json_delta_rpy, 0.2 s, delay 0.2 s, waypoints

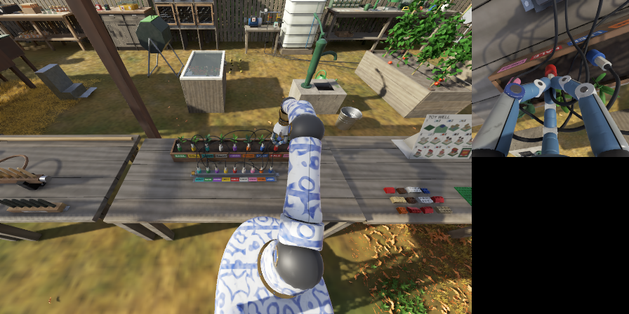R 664 -101 157, 2 0 -100, 77 64 1, 3, tips 0 -7 146, 8 4 147, -11 6 147. Base. Head 0 51. Camera 14 151 825, 63 0 -78, 0 -100 0

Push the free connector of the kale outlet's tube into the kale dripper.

{"arm": {"position": {"x": -0.2, "y": -0.9, "z": -15.3}, "rotation": {"roll": 0.4, "pitch": -0.1, "yaw": -0.1}, "grip": 0.00, "thumb": {"thumb_x": 0.0, "thumb_y": 5.8, "thumb_z": -3.2}, "index": {"index_x": -8.9, "index_y": -4.7, "index_z": -4.8}, "middle": {"middle_x": 8.8, "middle_y": -4.4, "middle_z": -4.1}}, "base": {"forward": 0.0, "left": 0.2, "turn_left": 0.0}, "head": {"pan": 0.1, "tilt": 0.0}}
